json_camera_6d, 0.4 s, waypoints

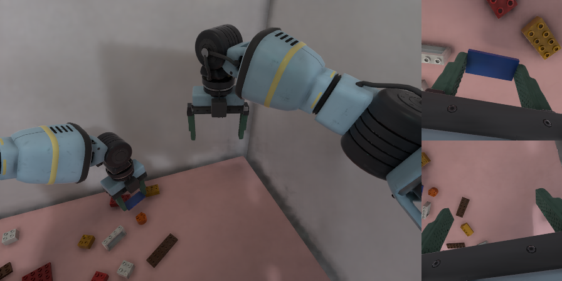R 16 -17 526, 0 78 63, 100 -2 3, 110. L -243 182 651, 1 77 64, 63 -50 60, 63. Base. Camera 633, 0 -77 -63
{"right": {"position": [0.016, -0.017, 0.526], "rotation": [-0.034, -0.630, 0.776, 0.999, -0.022, 0.026], "gripper": 0.110}, "left": {"position": [-0.243, 0.182, 0.651], "rotation": [-0.780, -0.396, 0.485, 0.626, -0.504, 0.596], "gripper": 0.063}, "base": [0.000, 0.000, 0.000]}

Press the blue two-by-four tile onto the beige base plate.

{"right": {"position": [0.017, -0.017, 0.526], "rotation": [-0.034, -0.630, 0.776, 0.999, -0.022, 0.026], "gripper": 0.110}, "left": {"position": [-0.256, 0.182, 0.641], "rotation": [-0.806, -0.369, 0.462, 0.591, -0.515, 0.621], "gripper": 0.053}, "base": [0.000, 0.000, 0.000]}
